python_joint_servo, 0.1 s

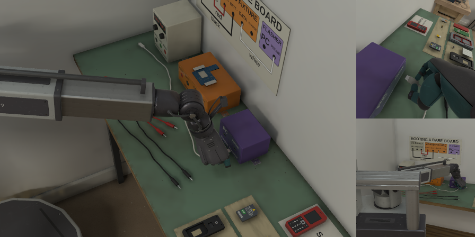R joints 40 81 207 -12 -60 79, 634 -498 884, 40 22 -89, -25 -91 -34, 0, tips 18 35 105, 19 60 104, 7 33 70, -8 29 64, -17 31 57. Torso joints 702. Camera -9 -1044 1994, 44 50 -75, 74 -67 -1
arm.servo_j([0.698, 1.416, 0.207, -0.204, -1.046, 1.372])
arm.gripper.move(0.000)
arm.move_thumb(0.018, 0.035, 0.105)
arm.move_index(0.019, 0.060, 0.104)
arm.move_middle(0.007, 0.033, 0.070)
arm.move_ring(-0.008, 0.029, 0.064)
arm.move_little(-0.017, 0.031, 0.057)
torso.move(0.702)

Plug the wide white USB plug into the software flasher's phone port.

arm.servo_j([0.696, 1.413, 0.209, -0.208, -1.044, 1.378])
arm.move_thumb(0.017, 0.036, 0.103)
arm.move_index(0.019, 0.058, 0.103)
arm.move_middle(0.007, 0.033, 0.074)
arm.move_ring(-0.008, 0.029, 0.066)
arm.move_little(-0.016, 0.031, 0.061)
